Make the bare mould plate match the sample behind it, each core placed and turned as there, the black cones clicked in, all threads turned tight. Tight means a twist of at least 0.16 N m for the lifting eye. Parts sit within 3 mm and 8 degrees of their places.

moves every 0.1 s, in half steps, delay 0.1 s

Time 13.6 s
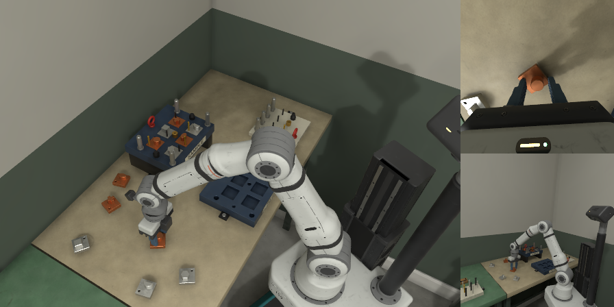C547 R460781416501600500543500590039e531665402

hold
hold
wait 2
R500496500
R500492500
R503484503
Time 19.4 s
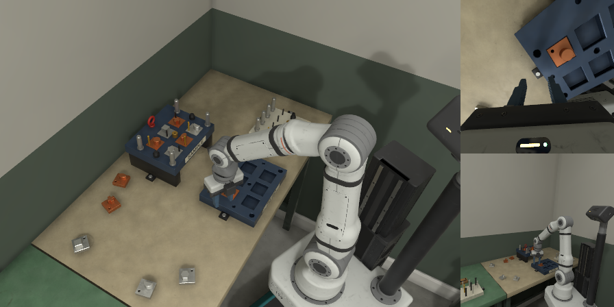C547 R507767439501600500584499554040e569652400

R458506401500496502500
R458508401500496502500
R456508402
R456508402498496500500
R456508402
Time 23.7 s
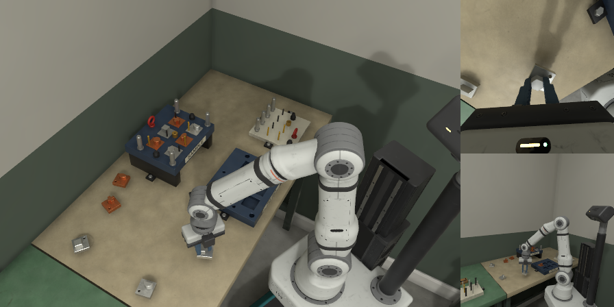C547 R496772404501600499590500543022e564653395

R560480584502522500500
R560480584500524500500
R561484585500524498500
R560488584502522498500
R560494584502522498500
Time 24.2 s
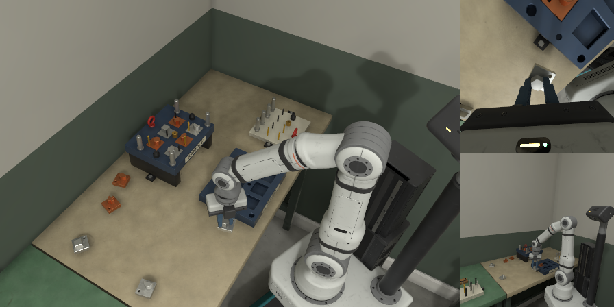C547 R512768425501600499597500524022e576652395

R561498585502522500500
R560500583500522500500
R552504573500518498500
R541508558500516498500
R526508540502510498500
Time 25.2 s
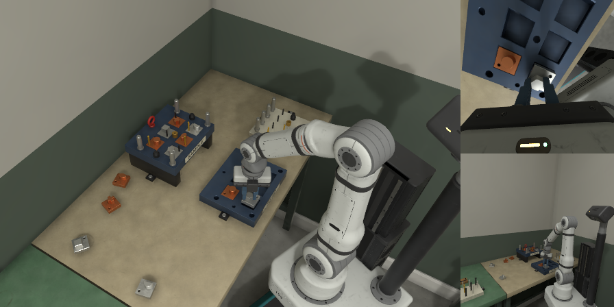C547 R529770449500600500600500503022e577652397

R498500498
R498504498500500498500
R498512498
R500516500
R500516500
R500516498
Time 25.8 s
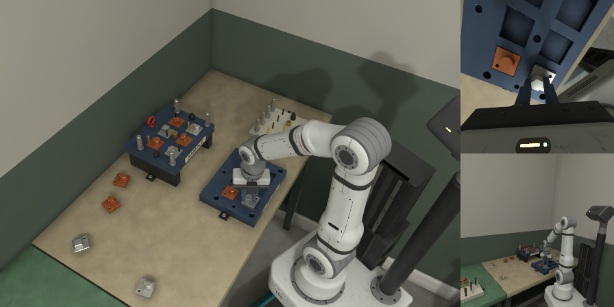C547 R529772448501600500600499503022e576652398

R500512500
R500508500
hold
R500500500
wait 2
R500500500500500500513
hold
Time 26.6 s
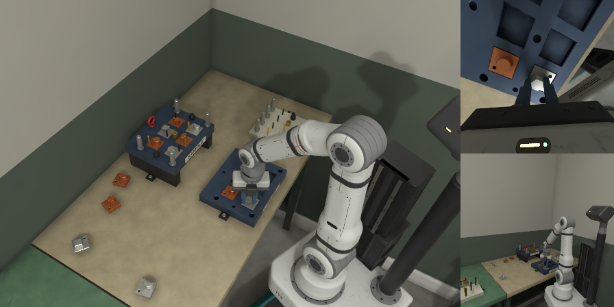C547 R529775448501600500600499503022e574652400

hold
hold
hold
hold
R500496500
R500488500
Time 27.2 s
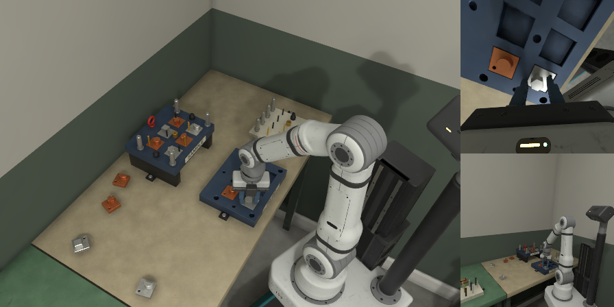C547 R529775448501600500600499503035e574652400

R500480500
R500474498
R497476495500498500500
R491480492500496500500
R479484481500490500500
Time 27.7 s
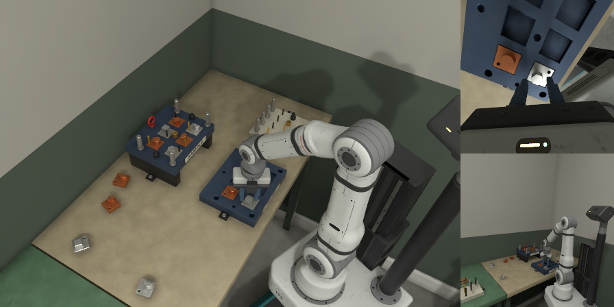C547 R528770448501600500600499503035e577652397

R468488469498484500500
R453494453500476500500
R440498438500468500500
R430500428500464500500
R426502425498462502500
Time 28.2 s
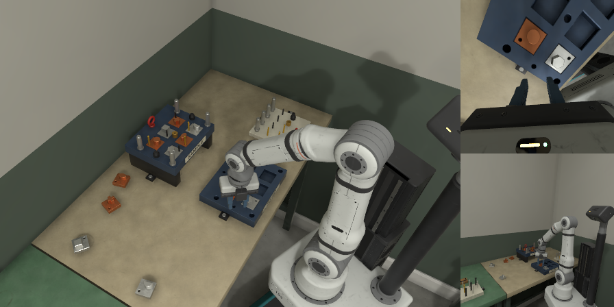C547 R517768437501600500597499523035e577652396

R424504426498462502500
R426506425498462502500
R426508425500462500500
R426508425500462500500
R424508426498462502500
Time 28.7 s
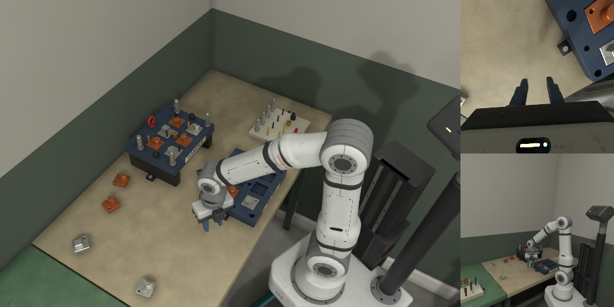C547 R499770419502600501585498553035e568652397

R426508425498462502500
R426510425498462502500
R426510425500462500500
R426510427500462500500
R426510427500462500500
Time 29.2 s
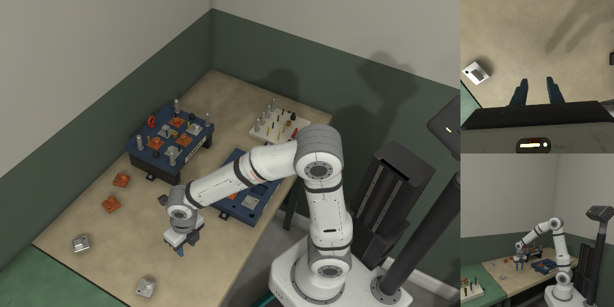C547 R480772400502600501563498578035e554655395

R426508427498462502500
R426508427498462502500
R433508432498464502500
R443510443500470500500
R458508458500480500500
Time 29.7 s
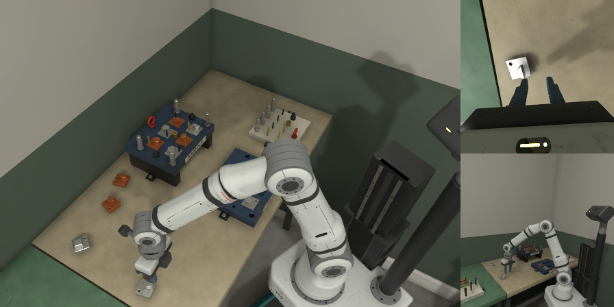C547 R462774383501600500535499594035e538661390

R473506474500488500500
R487502485498492502500
hold
hold
hold
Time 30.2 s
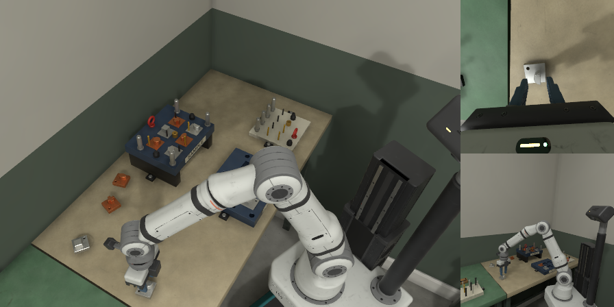C547 R457775378501600500526500596035e533664387

hold
R500514502
R500528502
R498532500
R498524500502500500500
R500512500
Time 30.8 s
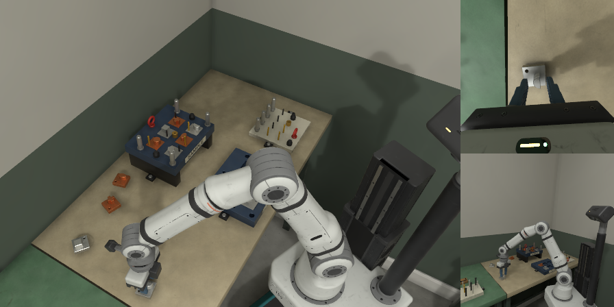C547 R457779378501600500526500596035e530665387

hold
hold
R500500500500500500465
hold
hold
hold
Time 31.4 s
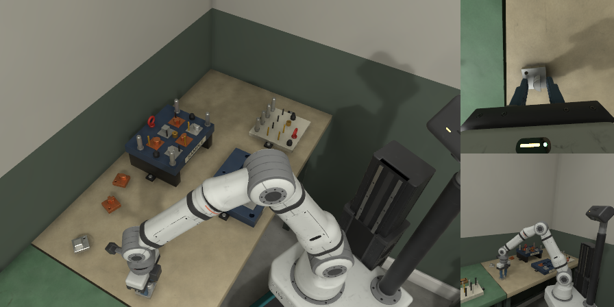C547 R457781378501600501526499596030e530666386

hold
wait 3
R500498500
R500494500
R502488502
R507482508
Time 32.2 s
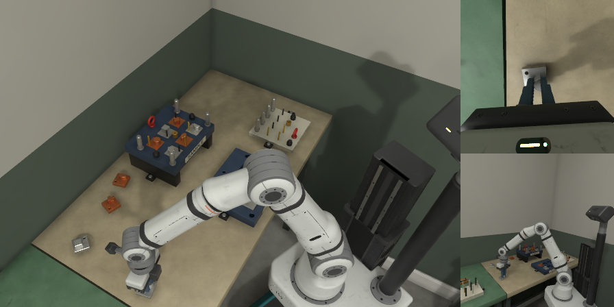C547 R457781378501600501526499596013e530666386

R513482515
R526480530500502500500
R541480546500504500500
R559476566500504500500
R571478579500506500500
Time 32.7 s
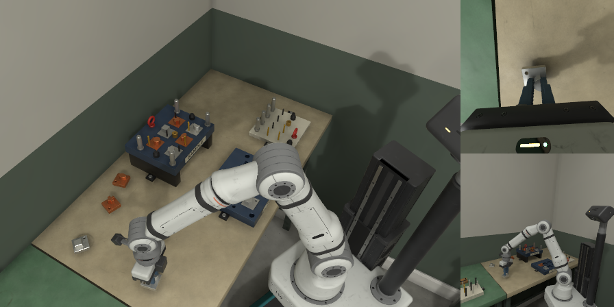C547 R462777383501600501528499596013e536662389

R576478586500506500500
R578480586500506500500
R578478586500506498500
R578478586500506498500
R578478586500506498500
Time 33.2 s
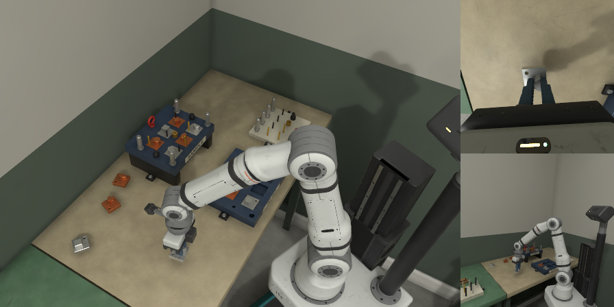C547 R479772402501600500532500595013e553656396

R579480587500506500500
R577480588502506500500
R577480588502506500500
R577480588
R578482586500506498500
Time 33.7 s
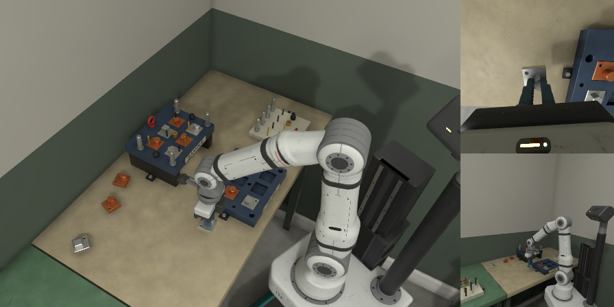C547 R500767425500600500537500593013e569652398

R578484586500506498500
R577486588500506498500
R577488588502506500500
R577492588502506500500
R577496588502506498500
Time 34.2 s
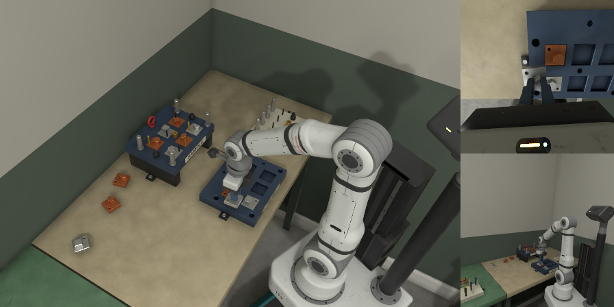C547 R520764446500600499542501591013e576652396

R577502588500506498500
R577512588500506498500
R576520586
R566524576500504498500
R552524562
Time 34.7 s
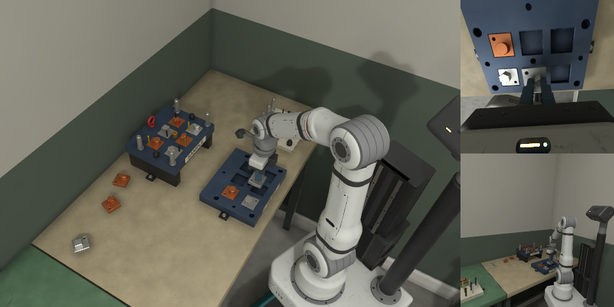C547 R539766467500600499546501589013e575652402

R536520541502504500500
R521514527502502500500
R510506512
hold
hold
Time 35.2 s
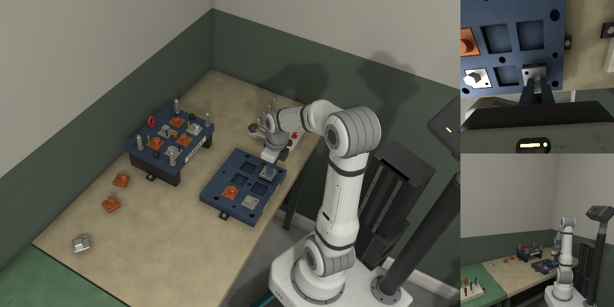C547 R547770477500600499548500588013e574653410

hold
R500508500
R500516500
R500520500
R500518500
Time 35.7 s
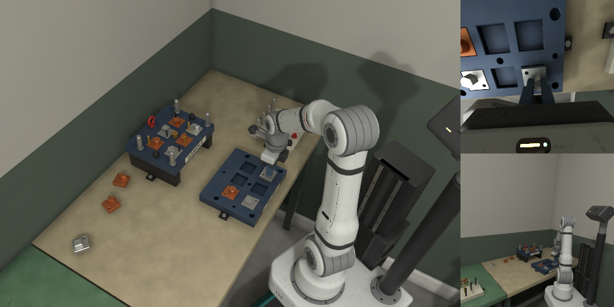C547 R547772477500600499548500588013e573654411

R500518500
R500512500
hold
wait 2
R500500500500500500513
hold
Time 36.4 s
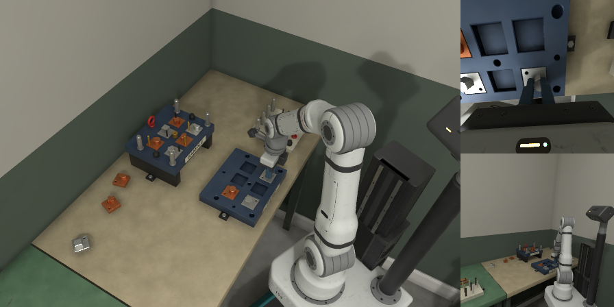C547 R547776477501600499548500588013e572654414

hold
hold
hold
hold
R500496500
R500490500
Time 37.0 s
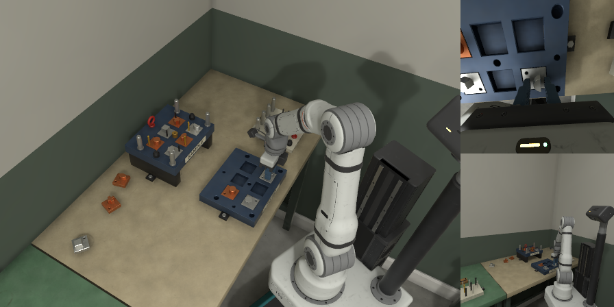C547 R547776477501600499548500588026e572654414

R500480500
R500472500
R496468499
R488466497500498500500
R475464495500492500500
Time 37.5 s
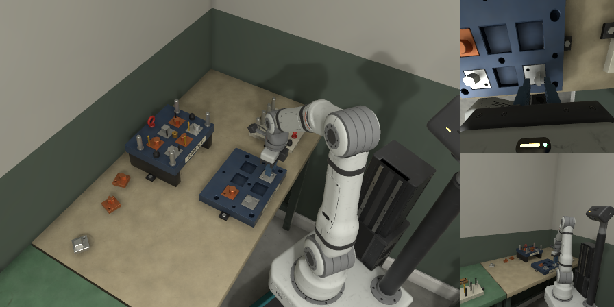C547 R547770477501600499548500588026e573653410

R459464489500488500500
R439464487500484500516
R420462483500478500500
R409462478500474500500
R405462477500474500500
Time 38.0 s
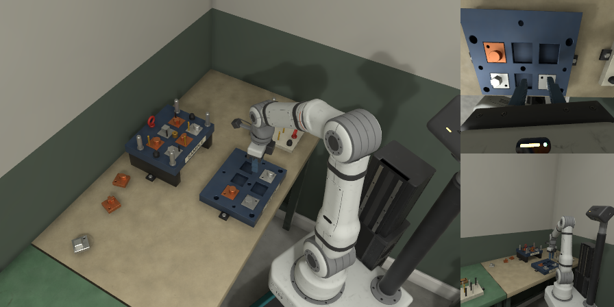C547 R533761474501600500535500594041e573653406

R404462479500474500500
R404462479498474502500
R405464477498474502500
R405464477500474502500
R405464477500474500500
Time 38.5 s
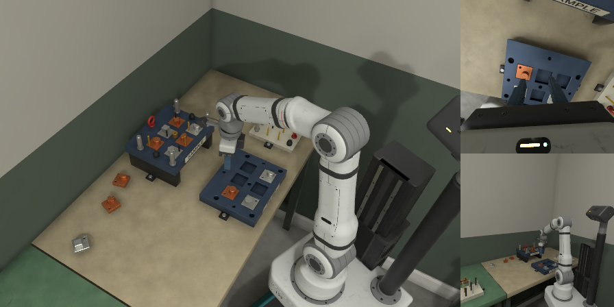C547 R509751469501600500513500599042e567654408

R404466479500474500500
R404470479500474502500
R404472479500474502500
R407474478500474500500
R407480478500474500500
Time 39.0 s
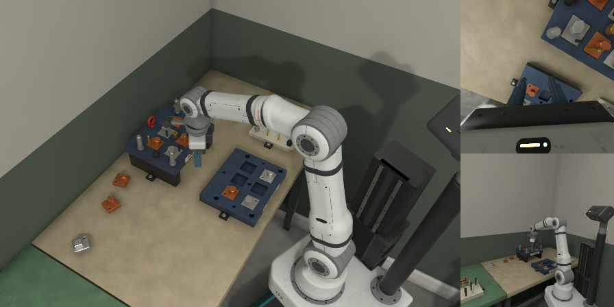C547 R485743464501600500490500600042e557656411

R405488477500474502500
R404496479500474502500
R404508479500474500500
R406524480500474500500
R407538478500474502500
